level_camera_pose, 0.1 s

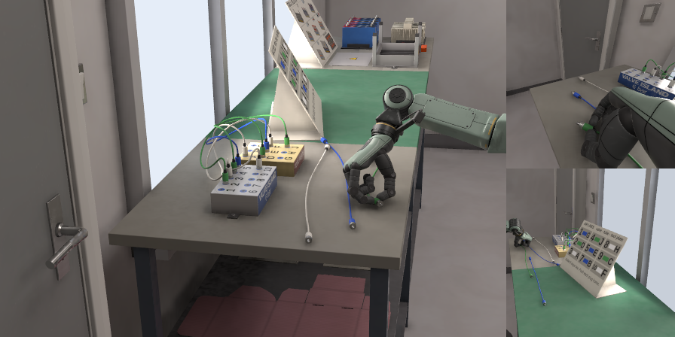R 252 669 1524, 15 87 -46, -95 0 -32, 0, tips 22 42 128, 25 68 130, 8 52 83, -13 48 74. Base. Camera 673, -1 35 94, 100 4 0
R563667631515587454405500468000t500500500i500500500m500500500r500500500 B500500500

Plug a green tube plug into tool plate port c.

R563663631t502506498i501495497m500500496r500501498
